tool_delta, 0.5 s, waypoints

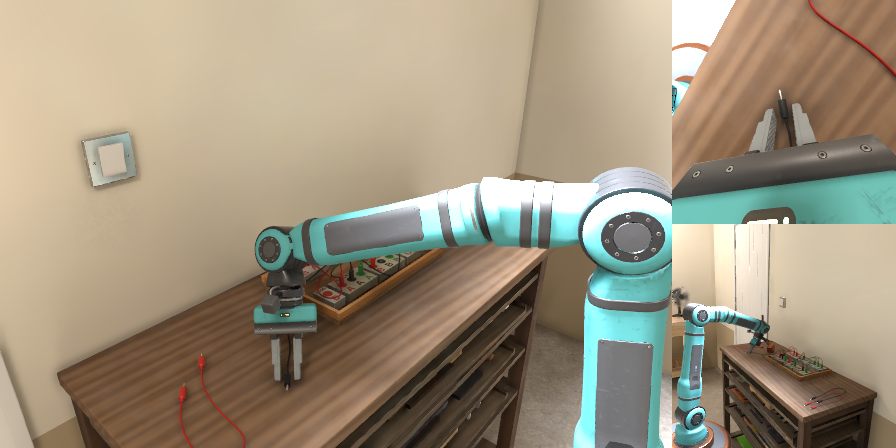R -95 616 720, 2 89 -45, -100 0 -5, 24. Base. Camera 632, -1 41 91, 100 1 0

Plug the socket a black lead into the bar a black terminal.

R503499489498499499476 B500500500
